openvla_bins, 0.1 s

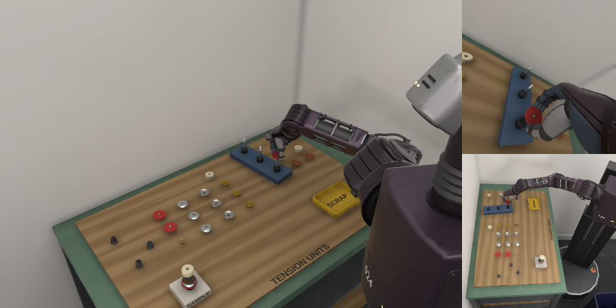R 142 -1 1277, 2 81 59, -24 -57 79, 29, tips 13 18 104, 20 59 105, 6 59 105, -8 36 47, -18 35 42. Base. Camera 837, -2 -81 -58

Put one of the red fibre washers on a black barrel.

128 129 129 128 128 128 43 128 128 128 128 128 128 128 128 128 128 128 128 128 128 128 128 128 128
